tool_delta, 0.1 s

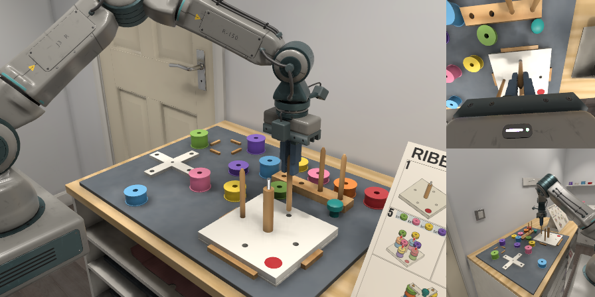R 128 444 831, 0 100 -2, 71 -1 -71, 11. Base. Camera 597, -1 43 90, 100 3 0

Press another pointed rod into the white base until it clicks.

R501500500500500500489 B500500500
